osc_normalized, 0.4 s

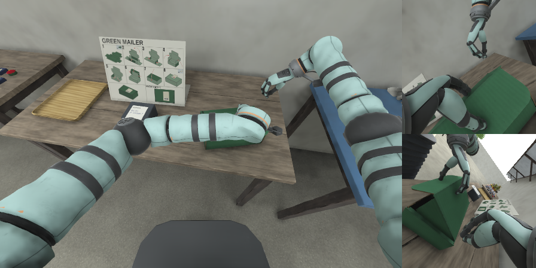R 626 -273 946, 9 7 -99, 2 100 7, 0, tips 10 39 103, 20 40 102, 2 43 106. L 502 -159 926, 23 -17 -96, -97 -1 -23, 60, tips 12 -3 105, 17 -76 106, 4 -75 105. Base. Head 0 46. Camera 147 -2 1343, 58 0 -81, 0 -100 0

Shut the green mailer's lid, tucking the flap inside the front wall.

[0.000, 0.000, 0.000, 0.000, 0.000, 0.000, 1.00, 0.000, 0.000, 0.000, 0.000, 0.000, 0.000, 0.000, 0.000, 0.000, -0.138, -0.150, -0.002, 0.006, 0.005, -0.081, -0.44, 0.000, 0.000, 0.000, 0.000, 0.000, 0.000, 0.000, 0.000, 0.000, 0.081, -0.010, 0.089, 0.000, 0.000]
